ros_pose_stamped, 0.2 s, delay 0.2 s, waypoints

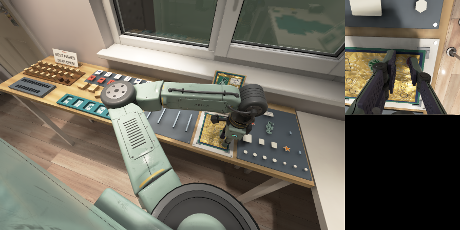R 587 -21 25, 8 1 -100, -98 -16 -8, 22. Base. Camera 224 35 545, 56 30 -77, 46 -89 0
pose: {position: {x: 0.5871, y: -0.0211, z: 0.0250}, orientation: {x: -0.762, y: 0.647, z: -0.025, w: 0.031}}
gripper: {position: 0.0219}
base: {forward: 0.0000, left: 0.0000, turn_left: 0.000}

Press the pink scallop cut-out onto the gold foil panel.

pose: {position: {x: 0.5877, y: -0.0203, z: 0.0170}, orientation: {x: -0.762, y: 0.646, z: -0.027, w: 0.034}}
base: {forward: 0.0001, left: -0.0002, turn_left: 0.000}
